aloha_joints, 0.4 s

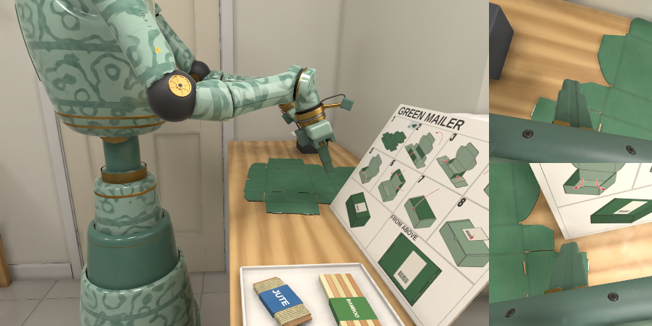R joints 24 20 -25 86 44 -93 58, 518 -251 117, 38 -5 -92, -13 -99 0, 0. L joints 37 7 -30 58 27 -59 33, 631 155 115, 60 -8 -80, -13 -99 0, 0. Torso joints 464. Base. Camera 188 -922 346, 17 94 -29, 98 -18 0
[0.654, 0.116, -0.522, 1.005, 0.478, -1.037, 0.575, 0.00, 0.411, 0.355, -0.442, 1.508, 0.760, -1.629, 1.012, 0.00, 0.464, 0.000, 0.000, 0.000]

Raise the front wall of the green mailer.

[0.633, 0.106, -0.472, 1.065, 0.456, -1.078, 0.564, 0.00, 0.402, 0.335, -0.398, 1.541, 0.756, -1.668, 0.999, 0.00, 0.423, 0.000, 0.000, 0.000]
